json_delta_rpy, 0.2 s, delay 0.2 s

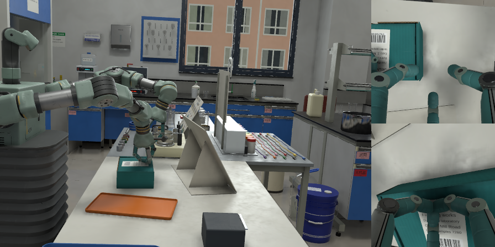R 532 165 929, 12 25 -96, -61 -75 -27, 0, tips 0 -8 133, 7 3 134, -7 4 134. L 524 312 1011, -37 -4 -93, -55 82 18, 52, tips 0 34 146, 29 -17 147, -30 -17 147. Base. Camera 638 -1428 1389, 3 98 -17, 100 -3 5

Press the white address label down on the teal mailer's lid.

{"right": {"position": {"x": -0.2, "y": 0.0, "z": -3.6}}}
